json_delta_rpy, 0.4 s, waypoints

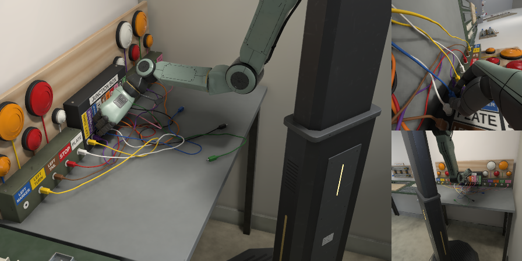R 493 429 54, 51 38 -77, -60 80 0, 3, tips 21 40 147, 24 70 149, 8 54 76, -13 52 68. Base. Camera -790 863 880, 71 -45 -54, -54 -84 -1

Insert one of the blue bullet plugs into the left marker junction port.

{"arm": {"position": {"x": -1.1, "y": -1.7, "z": 6.0}, "rotation": {"roll": -0.1, "pitch": -0.1, "yaw": 0.1}, "grip": 0.00, "thumb": {"thumb_x": -0.5, "thumb_y": 5.0, "thumb_z": -0.8}, "index": {"index_x": -1.5, "index_y": -6.5, "index_z": -1.9}, "middle": {"middle_x": 0.0, "middle_y": -0.8, "middle_z": 6.5}, "ring": {"ring_x": 0.1, "ring_y": -2.9, "ring_z": 6.5}}, "base": {"forward": 0.1, "left": 0.0, "turn_left": 0.0}}
